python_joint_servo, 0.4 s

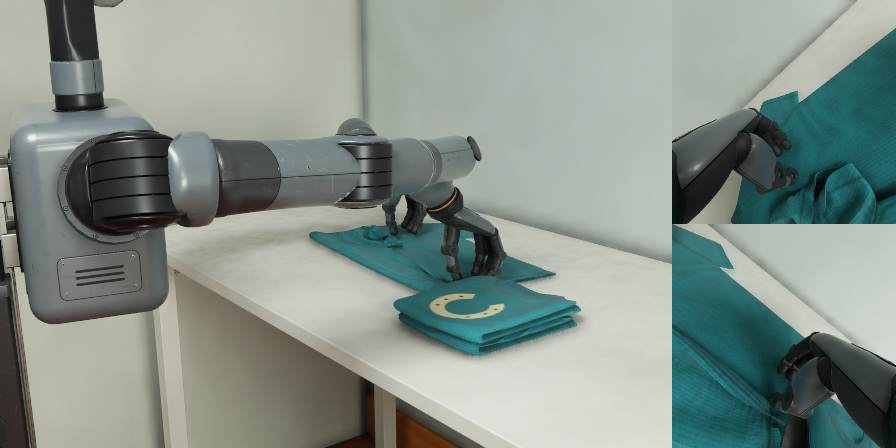R joints 88 9 -79 39 -115 56 -132, 686 140 26, 0 0 -100, 99 14 0, 28, tips 17 25 124, 26 69 124, 6 69 124, -15 69 121. L joints 41 55 -27 67 53 -61 18, 707 469 27, -4 -1 -100, -99 -14 4, 28, tips 17 -25 124, 26 -69 125, 6 -69 125, -15 -69 121. Torso joints 533. Base. Camera -17 -1198 507, 32 92 -25, 94 -33 -3
right.servo_j([1.534, 0.155, -1.380, 0.679, -2.010, 0.970, -2.300])
right.gripper.move(0.028)
right.move_thumb(0.017, 0.025, 0.124)
right.move_index(0.026, 0.069, 0.124)
right.move_middle(0.006, 0.069, 0.124)
right.move_ring(-0.015, 0.069, 0.121)
left.servo_j([0.722, 0.963, -0.473, 1.175, 0.926, -1.073, 0.306])
left.gripper.move(0.028)
left.move_thumb(0.017, -0.025, 0.124)
left.move_index(0.026, -0.069, 0.125)
left.move_middle(0.006, -0.069, 0.125)
left.move_ring(-0.015, -0.069, 0.121)
torso.move(0.533)
base.move(0.000, 0.000, 0.000)

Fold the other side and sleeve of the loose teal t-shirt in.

right.servo_j([1.536, 0.145, -1.378, 0.661, -2.010, 0.965, -2.308])
right.move_thumb(0.016, 0.025, 0.124)
left.servo_j([0.729, 0.956, -0.477, 1.160, 0.922, -1.063, 0.303])
left.move_middle(0.006, -0.068, 0.125)
